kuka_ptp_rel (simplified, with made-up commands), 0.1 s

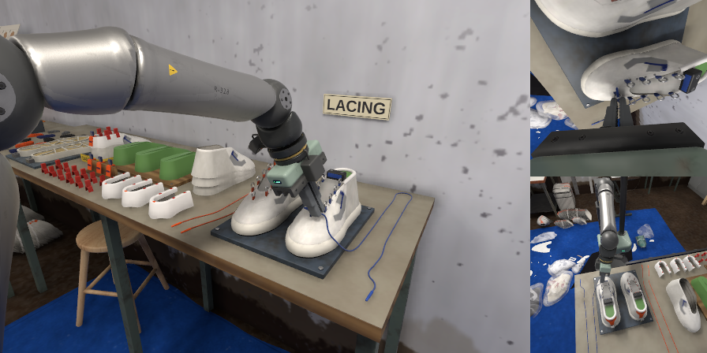R joints 10 11 3 93 -18 56 99, 577 -125 97, 32 -28 -90, 93 -9 36, 3. Torso joints 284. Base. Camera 69 -349 374, 77 52 -36, 56 -83 0

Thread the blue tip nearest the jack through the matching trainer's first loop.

PTP_REL {A1 0.15, A2 -0.06, A3 -0.03, A4 0.07, A5 0.61, A6 -0.14, A7 -0.32}
GRIP(18.4)
